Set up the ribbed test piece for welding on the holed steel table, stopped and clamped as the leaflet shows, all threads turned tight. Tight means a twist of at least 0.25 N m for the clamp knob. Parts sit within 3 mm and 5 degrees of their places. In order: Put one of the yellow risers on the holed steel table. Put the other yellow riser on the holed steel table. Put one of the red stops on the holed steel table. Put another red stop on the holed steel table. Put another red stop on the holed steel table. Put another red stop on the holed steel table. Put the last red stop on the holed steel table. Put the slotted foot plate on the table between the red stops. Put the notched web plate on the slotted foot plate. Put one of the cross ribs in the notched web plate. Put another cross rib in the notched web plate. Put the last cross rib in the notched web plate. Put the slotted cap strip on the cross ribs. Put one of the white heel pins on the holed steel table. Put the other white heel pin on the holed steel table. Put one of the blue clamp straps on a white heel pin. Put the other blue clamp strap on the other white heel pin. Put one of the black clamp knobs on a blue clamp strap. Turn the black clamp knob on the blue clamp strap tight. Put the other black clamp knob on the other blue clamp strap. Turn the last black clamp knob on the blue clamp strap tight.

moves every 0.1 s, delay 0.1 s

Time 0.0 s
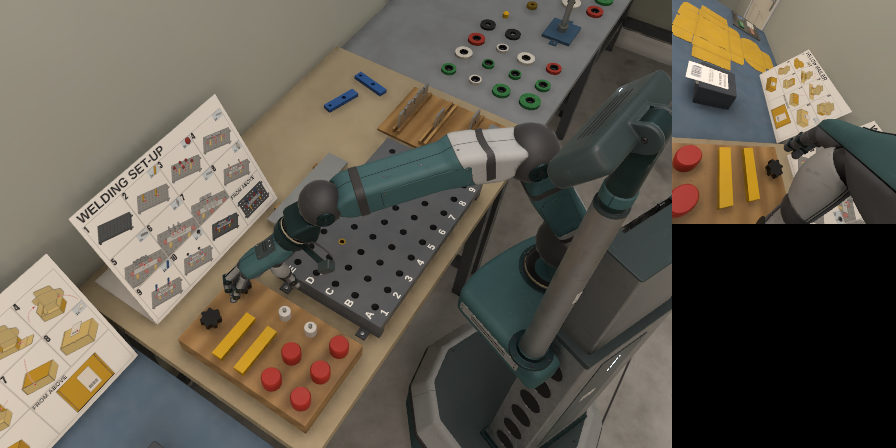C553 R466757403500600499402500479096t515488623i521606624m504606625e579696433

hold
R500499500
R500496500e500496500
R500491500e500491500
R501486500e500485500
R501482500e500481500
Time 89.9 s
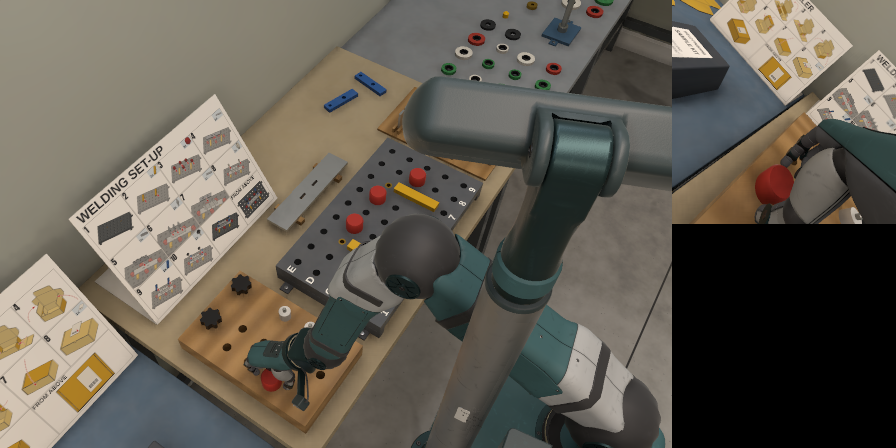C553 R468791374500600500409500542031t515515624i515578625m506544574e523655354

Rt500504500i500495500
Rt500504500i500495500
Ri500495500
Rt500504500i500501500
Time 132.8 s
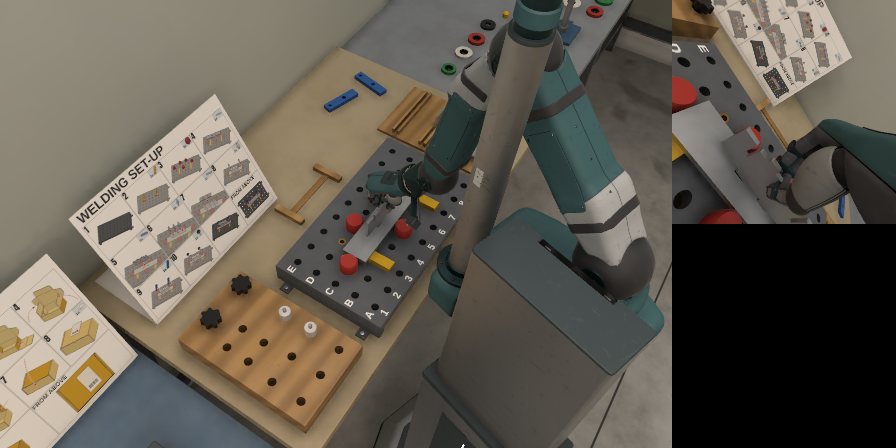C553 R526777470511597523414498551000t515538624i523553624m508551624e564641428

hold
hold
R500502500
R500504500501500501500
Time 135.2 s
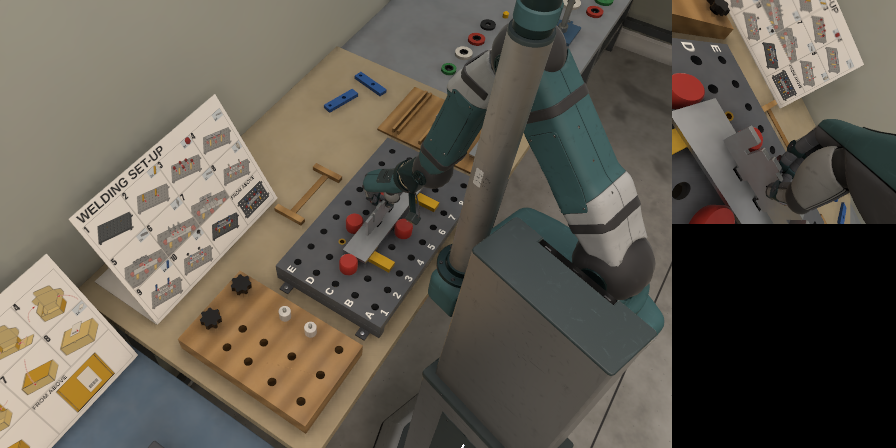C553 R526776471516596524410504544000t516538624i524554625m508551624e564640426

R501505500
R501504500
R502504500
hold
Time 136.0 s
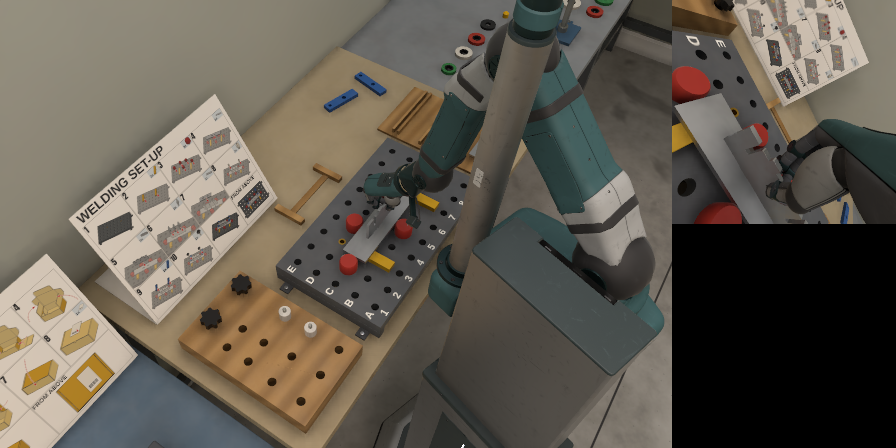C553 R526779471516596524410504544000t516538624i524554625m506551624e563642428

Rt503521491m499487492
hold
R502499500
hold
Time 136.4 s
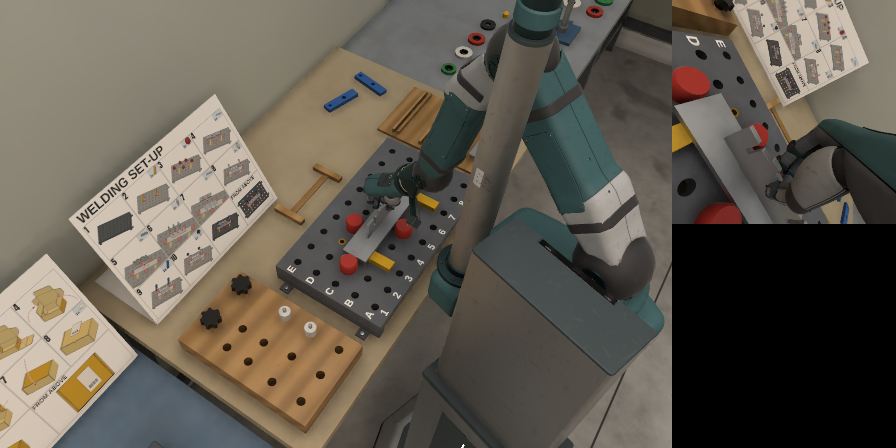C553 R526779471516596524410504544000t516538624i524554625m507551624e563642428

hold
Ri498495498
R501501501t501510497i499498500m499494497
Rt500499500i500501500m500501500
Rt500497500i501502500m500502500
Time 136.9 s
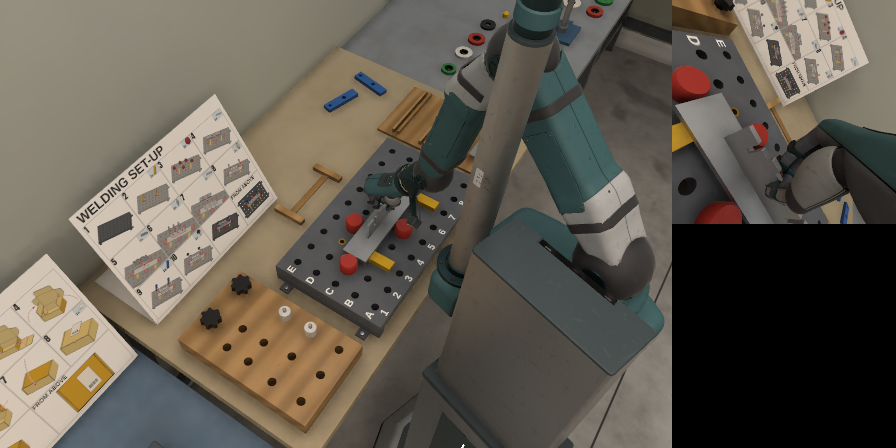C553 R526779471516596524410504544000t517538624i524555626m507551625e563642428

Rt500496500i501505500m500504500
R501500500t499491500i501509500m500512500
Ri500508500m500514500
Rt499496500i499505500m499509500
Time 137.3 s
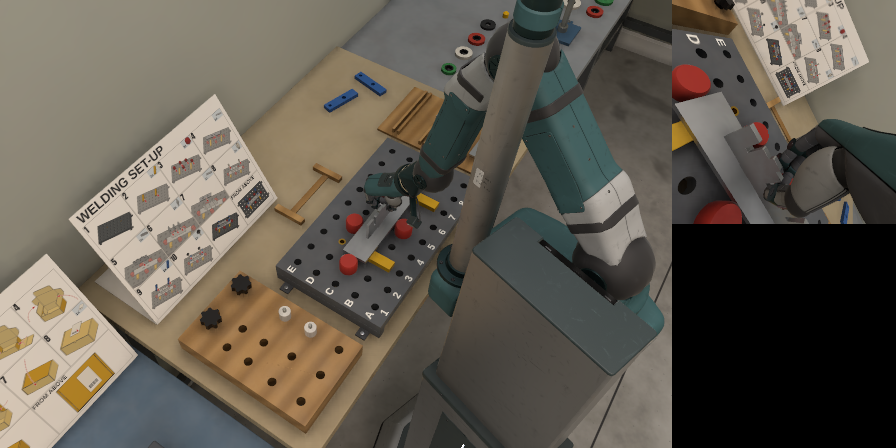C553 R526779471517596524410504544010t517533624i525559625m507556625e563642428

Rm499502501
hold
R500500500
hold
hold
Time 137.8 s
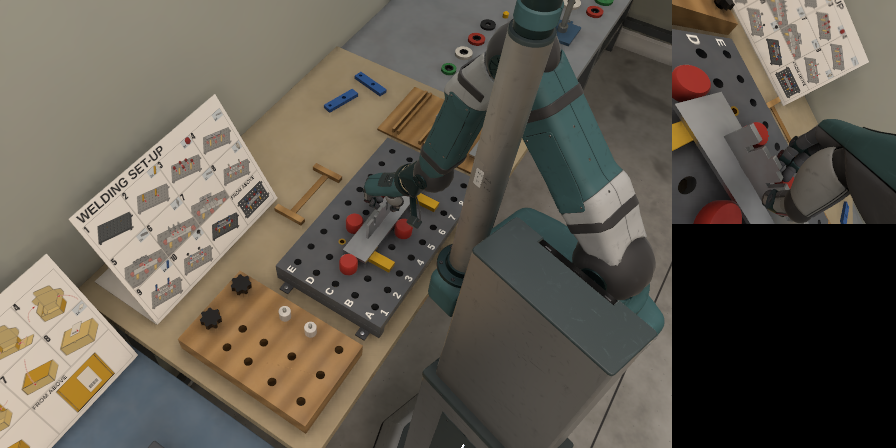C553 R526779471517596524410504544020t516529624i524564625m506564626e563642428

hold
R500497500
R500485500
R501472502
R502467511502500500500
R504472523504500499500
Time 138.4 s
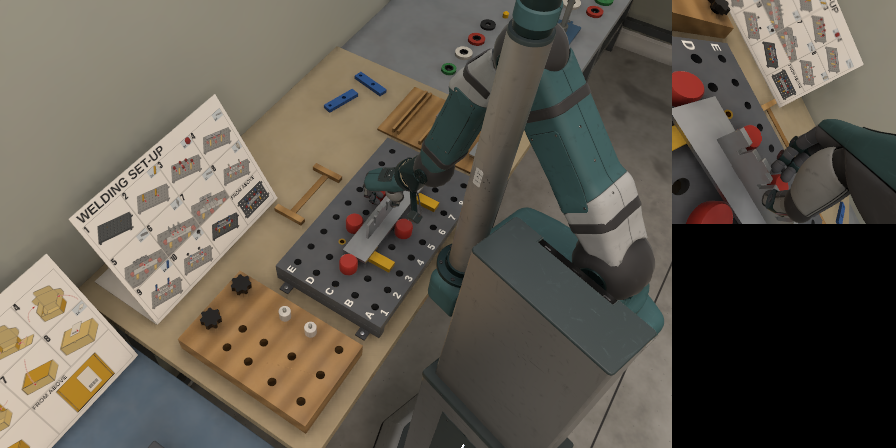C553 R526771472517595525410504544020t516529624i524564625m506564626e568636424

R506489536506500498500
R507504544507499497500
R507514547508499497500
R508515547508499498500
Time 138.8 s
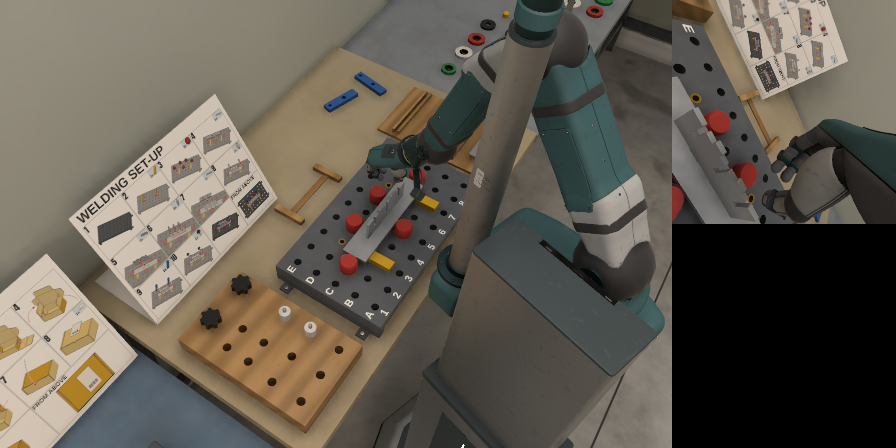C553 R529768487519593533410503544020t516529624i524564625m506564626e570640430

R508515547508499498500
R508514546508499498500
R508514542508499498500
R507514536507500498500
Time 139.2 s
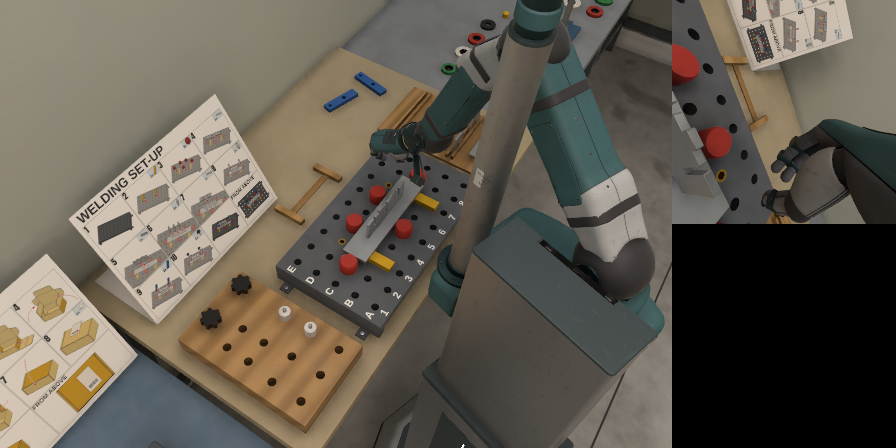C553 R531773504522588541410502543020t516529624i524564625m506564626e569647438

R504515523
R502515511502500499500
R501510503
R501504500501500500500
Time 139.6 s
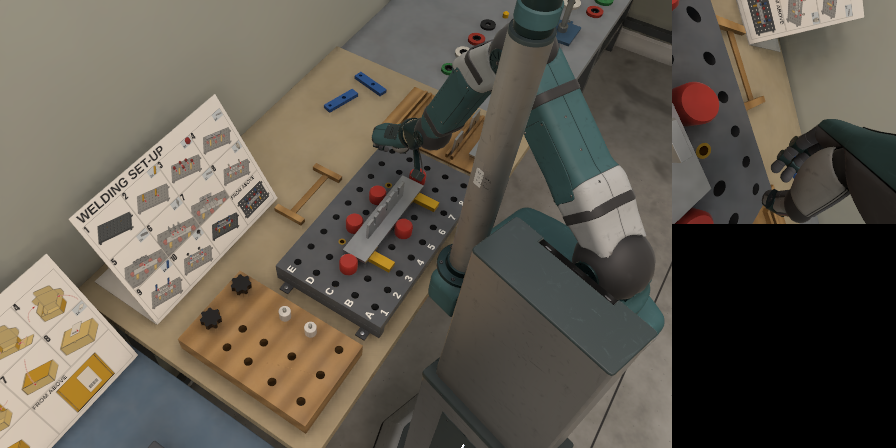C553 R533780515524585547410501543020t516529624i524564625m506564626e569655445

hold
hold
hold
hold
hold
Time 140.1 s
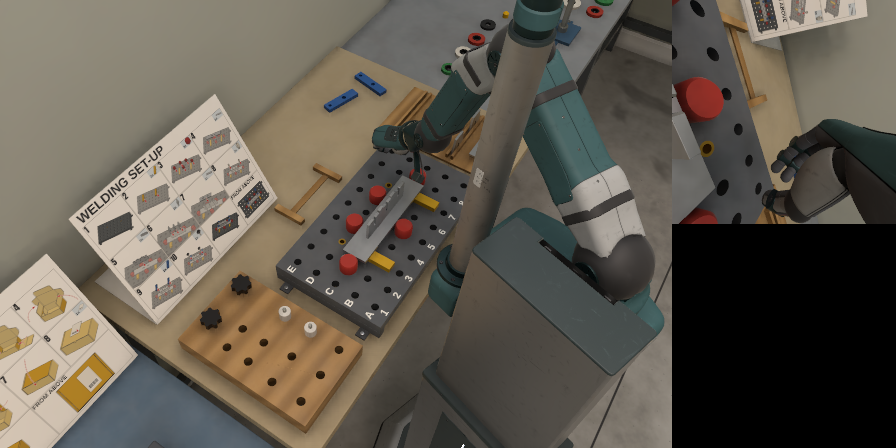C553 R533780515523585547410501543020t516529624i524564625m506564626e569655445

R499499499
hold
R499500500
hold
R500500500
Rt500499501i500502501m500500499
Rt499491502i499512503m499493494
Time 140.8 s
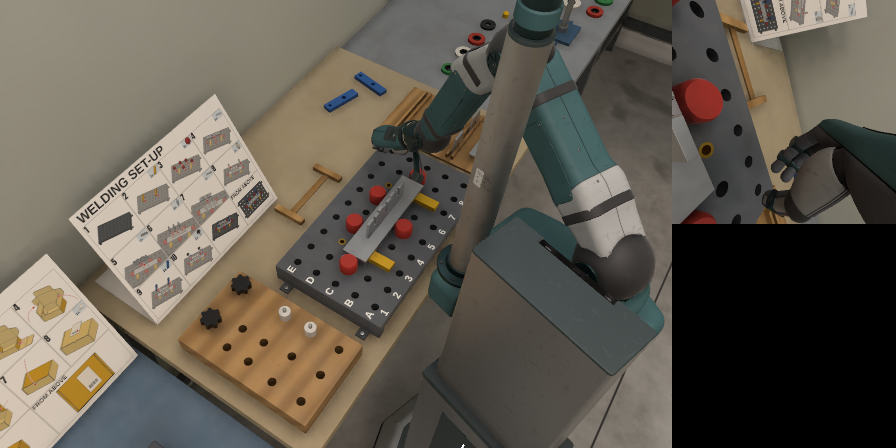C553 R533780515523585547410501543020t516529624i524564625m506564626e568655445

Rt499476502i496526502m499481476
Rt500469500i494534499m500482462
Rt501469497i495529496m501489461
Rt501479496i495517495m501497473
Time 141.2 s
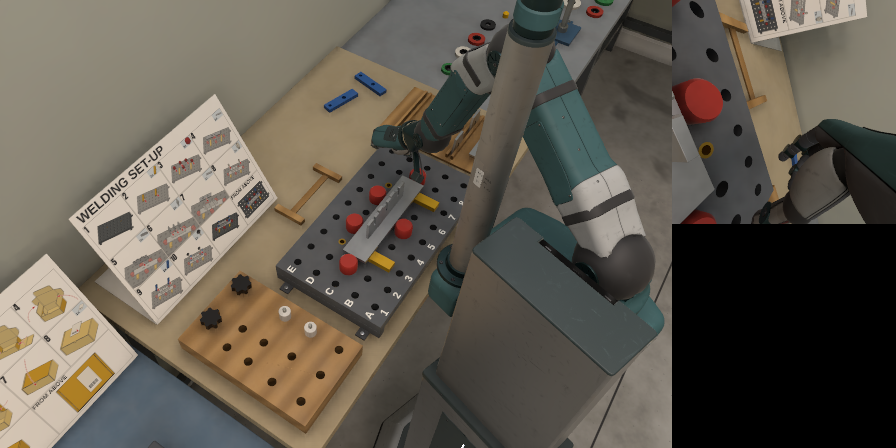C553 R533780515523585547410501543057t515499626i519599626m506544588e568655445

hold
Rm500499494
hold
hold
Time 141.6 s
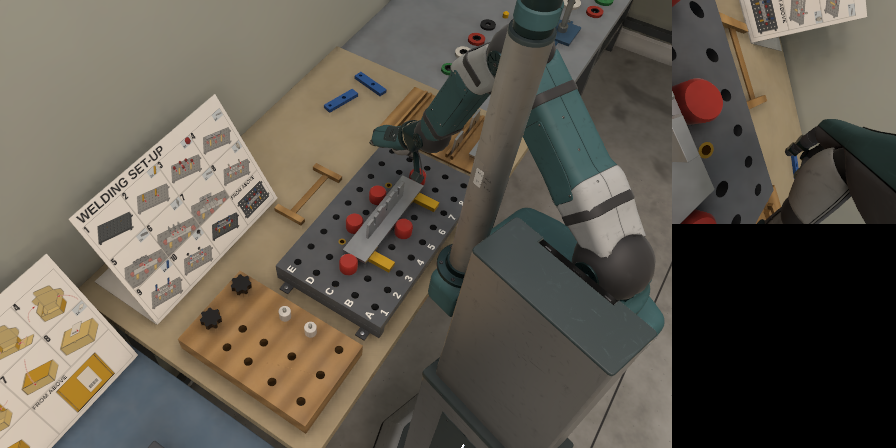C553 R533780515523585547410501543069t516488623i516601625m506543574e568655445

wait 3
B508500496
B522500488
B538499479
R504501502 B550499472
